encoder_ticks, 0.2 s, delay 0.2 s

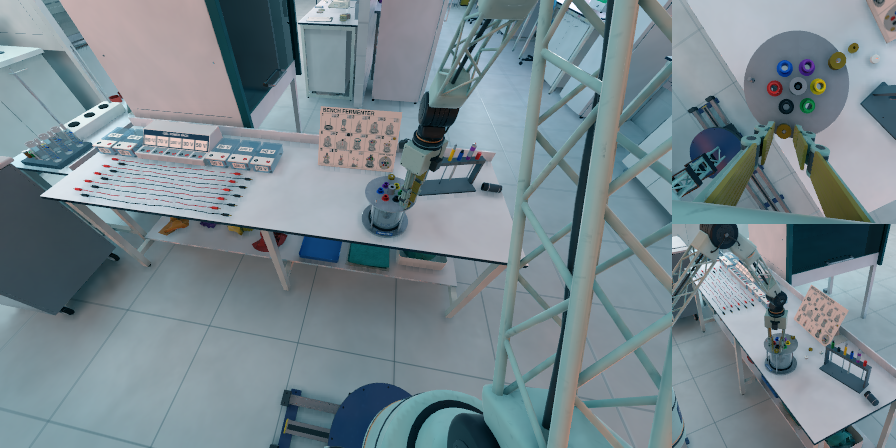R joints -6 40 111 1 29 -47, 748 72 211, 0 1 -100, 78 -63 -1, 38. Torso joints 241. Base. Camera 55 224 865, 62 11 -78, 18 -98 0
1985,2504,3307,2058,2382,1519,38,241,0,0,2048

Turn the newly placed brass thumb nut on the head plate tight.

1985,2505,3305,2055,2386,1076,38,241,0,0,2048
